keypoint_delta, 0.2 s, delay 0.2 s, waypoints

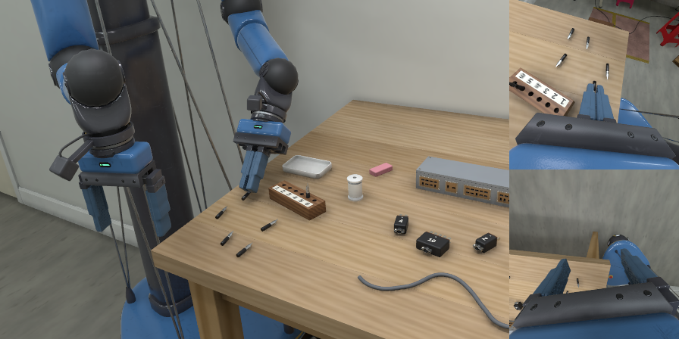R -233 429 711, 2 100 -4, -94 3 33, 94. L -69 506 936, -34 71 -62, -86 2 50, 5. Camera 539, -5 45 89, 99 12 0

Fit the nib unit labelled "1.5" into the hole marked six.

R500500501 L526458482497510520474498513
